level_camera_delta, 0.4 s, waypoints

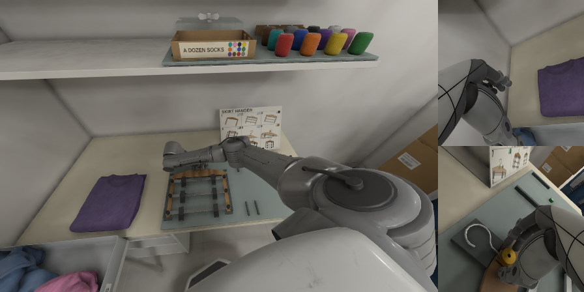R -124 732 523, 0 100 0, 97 0 24, 37, tips 14 25 134, 26 78 136, 6 77 135, -11 43 69. L -604 364 91, 0 100 0, 48 0 -88, 104, tips 9 10 133, 25 -112 135, 6 -113 135, -11 -113 131. Base. Head -29 46. Camera 1535, 0 72 70, 100 0 0

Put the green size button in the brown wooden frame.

R502495500500500500499t500501500i500498500m500499500r500501502 L500500500
